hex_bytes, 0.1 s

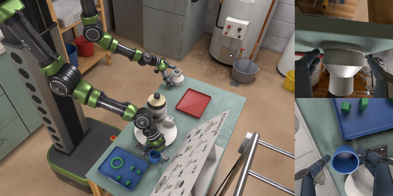R 36 952 555, 0 100 0, -76 0 65, 67, tips 0 -42 145, 12 41 147, -12 42 147. L 177 955 1116, 71 56 -42, 51 0 86, 119, tips 0 69 145, 12 -67 147, -12 -67 147. Base. Camera 1722, 0 71 70, 100 0 0

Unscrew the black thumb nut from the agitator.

8018077988008008007718008008008008008008008008007BB7FA7B1800800800105800800800800800800800800800800800800
